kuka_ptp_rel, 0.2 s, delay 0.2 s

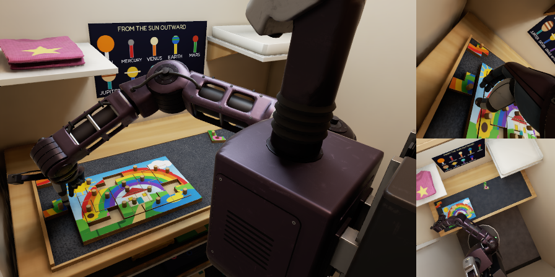R joints 101 -11 -122 73 77 -77 120, 535 106 62, -2 0 -100, 86 -51 -2, 20, tips 12 23 104, 19 55 105, 5 55 105, -8 34 55, -19 34 48. Torso joints 626. Base. Camera -74 316 572, 56 -67 -49, -74 -67 7

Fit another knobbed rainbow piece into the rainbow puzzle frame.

PTP_REL {A1 -2.12, A2 0.77, A3 1.87, A4 -0.64, A5 -2.80, A6 0.10, A7 -2.79}
GRIP(19.4)
SET_torso({t1 1.5})
